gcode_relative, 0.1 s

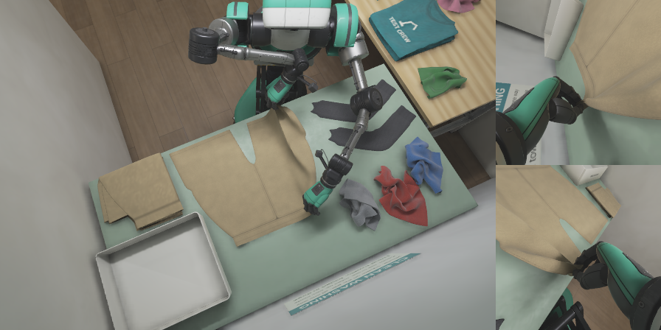R 357 -30 129, -8 9 -99, 61 -79 -12, 0, tips 16 46 121, 21 61 125, 4 59 125, -13 54 122, -28 56 109. L 758 112 71, 38 21 -90, -50 87 0, 0, tips 16 -46 121, 18 -59 125, 4 -55 124, -12 -52 122, -27 -53 109. Base. Camera 940 -112 1206, -29 -3 -96, -4 100 -2

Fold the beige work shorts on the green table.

T1 G91 G1 X4.1 Y-7.9 Z5.6 A0.6 B0.2 C0.0 S0.0
T2 G91 G1 X1.0 Y-1.9 Z0.9
